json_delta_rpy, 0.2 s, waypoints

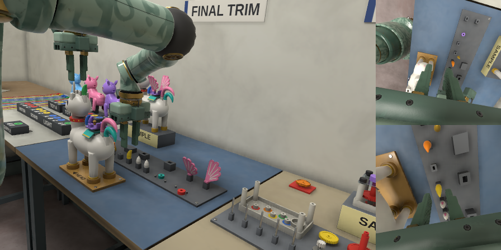R 490 -25 74, 0 0 -100, 100 -7 0, 28. L 416 130 251, 1 -1 -100, 100 -7 1, 25. Base. Camera -50 -652 355, 77 59 -25, 62 -78 8

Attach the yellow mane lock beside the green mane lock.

{"right": {"position": {"x": -0.5, "y": 0.4, "z": -0.3}, "rotation": {"roll": 0.2, "pitch": -0.2, "yaw": 0.1}}, "left": {"position": {"x": 19.8, "y": 47.0, "z": -20.8}, "rotation": {"roll": 0.3, "pitch": -0.1, "yaw": 0.0}}, "base": {"forward": -0.1, "left": -0.1, "turn_left": 0.0}}
